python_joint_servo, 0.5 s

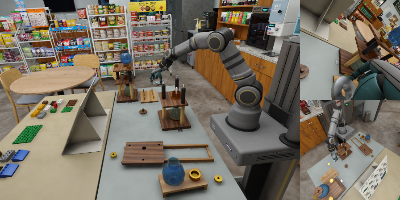R joints 37 28 -20 90 35 31 -39, 418 -405 188, 0 0 -100, 79 -61 0, 33, tips 13 7 105, 13 68 106, 5 37 53. Torso joints 504. Base. Camera 551 655 615, -7 -89 -46, -99 11 -5
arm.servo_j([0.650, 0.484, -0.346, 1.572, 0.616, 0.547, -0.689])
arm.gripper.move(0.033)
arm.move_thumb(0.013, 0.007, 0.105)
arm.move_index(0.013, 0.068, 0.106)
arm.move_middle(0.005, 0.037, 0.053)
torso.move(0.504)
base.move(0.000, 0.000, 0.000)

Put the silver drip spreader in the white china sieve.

arm.servo_j([0.378, 0.104, -0.509, 1.865, 0.246, 0.553, -0.297])
arm.gripper.move(0.018)
arm.move_thumb(0.014, 0.022, 0.104)
arm.move_index(0.014, 0.054, 0.104)
arm.move_middle(0.005, 0.037, 0.054)
